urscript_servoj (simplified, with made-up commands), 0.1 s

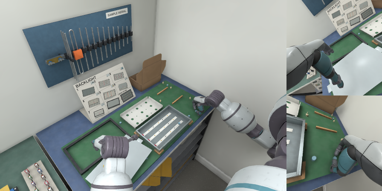R joints 0 29 12 121 10 -83 38, 502 -472 860, 0 0 -100, 82 -57 -1, 7, tips 24 39 133, 26 78 136, 9 54 93. L joints 32 43 -22 127 30 -90 39, 592 241 1010, 0 -1 -100, -100 0 0, 119, tips 21 14 152, 30 -130 154, 6 -130 154. Torso joints 550. Base. Camera 162 448 1783, 52 -54 -65, -71 -70 1
right: servoj([-0.0017, 0.5044, 0.2056, 2.1170, 0.1680, -1.4420, 0.6614])
right: rq_move(240)
right: set_thumb([0.024, 0.039, 0.133])
right: set_index([0.026, 0.078, 0.136])
right: set_middle([0.009, 0.054, 0.093])
left: servoj([0.5562, 0.7565, -0.3916, 2.2135, 0.5301, -1.5753, 0.6867])
left: rq_move(0)
left: set_thumb([0.021, 0.014, 0.152])
left: set_index([0.030, -0.130, 0.154])
left: set_middle([0.006, -0.130, 0.154])
set_torso([0.550])
set_base([0.000, 0.000, 0.0000])

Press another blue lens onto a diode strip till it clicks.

right: servoj([-0.0011, 0.5048, 0.2057, 2.1182, 0.1685, -1.4447, 0.6613])
right: rq_move(253)
right: set_thumb([0.024, 0.042, 0.133])
right: set_index([0.027, 0.073, 0.136])
left: set_thumb([0.021, 0.013, 0.152])
set_base([0.000, 0.000, 0.0001])
